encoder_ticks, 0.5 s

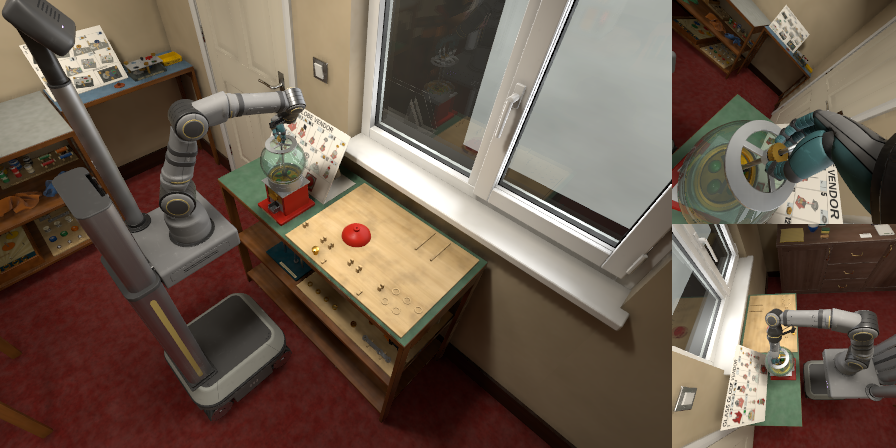R joints 29 15 16 88 33 81 -99, 461 -1 1131, 0 -1 -100, 18 98 -1, 24, tips 13 21 104, 20 58 105, 5 57 105. Torso joints 588. Base. Camera -182 -959 1920, 47 49 -74, 73 -69 0
2373,2215,2233,3054,2420,2967,924,24,13,21,104,20,58,105,5,57,105,588,0,0,2048

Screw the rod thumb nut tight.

2379,2148,2218,3135,2458,2875,1014,20,13,20,104,20,50,105,5,55,106,588,0,0,2048
